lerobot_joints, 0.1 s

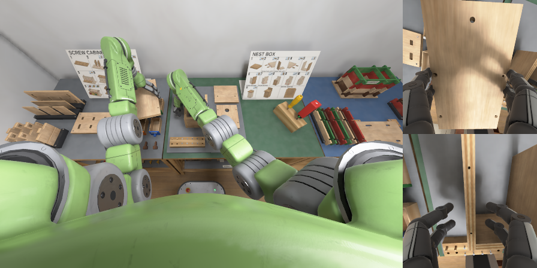R joints -33 28 40 25 140 115 -96, 556 96 102, 2 -3 -100, 1 -100 3, 60, tips 19 -38 147, 18 38 146, -18 38 146, -18 -37 146. L joints 12 9 82 16 129 136 -138, 570 303 223, 0 -1 -100, 27 -96 1, 126, tips 19 75 146, 18 -74 146, -18 -75 145, -18 75 146. Torso joints 802. Base. Head 0 65. Camera 96 2 786, 42 0 -91, 0 -100 0
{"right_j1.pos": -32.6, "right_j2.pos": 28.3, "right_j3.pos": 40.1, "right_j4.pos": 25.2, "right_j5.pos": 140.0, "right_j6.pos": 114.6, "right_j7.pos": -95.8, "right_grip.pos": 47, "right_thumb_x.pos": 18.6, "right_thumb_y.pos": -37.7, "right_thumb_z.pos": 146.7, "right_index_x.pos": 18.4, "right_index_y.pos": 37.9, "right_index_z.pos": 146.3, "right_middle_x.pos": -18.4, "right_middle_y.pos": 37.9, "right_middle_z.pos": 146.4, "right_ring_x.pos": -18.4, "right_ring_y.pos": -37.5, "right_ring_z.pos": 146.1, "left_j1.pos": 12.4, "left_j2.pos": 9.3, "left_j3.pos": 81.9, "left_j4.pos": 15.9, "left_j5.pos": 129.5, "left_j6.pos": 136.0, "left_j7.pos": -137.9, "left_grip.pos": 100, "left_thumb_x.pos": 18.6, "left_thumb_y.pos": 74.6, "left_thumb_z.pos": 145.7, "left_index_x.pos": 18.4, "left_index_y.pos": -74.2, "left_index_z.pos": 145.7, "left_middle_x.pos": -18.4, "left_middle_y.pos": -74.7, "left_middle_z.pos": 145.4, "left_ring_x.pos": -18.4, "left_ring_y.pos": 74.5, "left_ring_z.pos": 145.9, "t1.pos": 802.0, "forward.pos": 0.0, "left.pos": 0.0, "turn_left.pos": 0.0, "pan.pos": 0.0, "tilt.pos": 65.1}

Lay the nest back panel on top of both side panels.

{"right_j1.pos": -32.7, "right_j2.pos": 27.0, "right_j3.pos": 44.7, "right_j4.pos": 25.0, "right_j5.pos": 137.4, "right_j6.pos": 119.2, "right_j7.pos": -97.9, "right_grip.pos": 48, "right_thumb_x.pos": 18.6, "right_thumb_y.pos": -37.9, "right_thumb_z.pos": 146.8, "right_index_x.pos": 18.4, "right_index_y.pos": 38.3, "right_index_z.pos": 146.3, "right_middle_x.pos": -18.4, "right_middle_y.pos": 38.5, "right_middle_z.pos": 146.4, "right_ring_x.pos": -18.4, "right_ring_y.pos": -37.8, "right_ring_z.pos": 146.1, "left_j1.pos": 12.4, "left_j2.pos": 9.2, "left_j3.pos": 82.2, "left_j4.pos": 15.9, "left_j5.pos": 129.3, "left_j6.pos": 136.2, "left_j7.pos": -138.0, "left_grip.pos": 93, "left_thumb_x.pos": 18.0, "left_thumb_y.pos": 26.7, "left_thumb_z.pos": 149.7, "left_index_x.pos": 19.4, "left_index_y.pos": 0.8, "left_index_z.pos": 142.7, "left_middle_x.pos": -17.4, "left_middle_y.pos": 0.3, "left_middle_z.pos": 142.4, "left_ring_x.pos": -17.4, "left_ring_y.pos": 0.5, "left_ring_z.pos": 142.9, "t1.pos": 802.2, "forward.pos": -0.1, "left.pos": -0.2, "turn_left.pos": 0.0, "pan.pos": 0.0, "tilt.pos": 65.0}
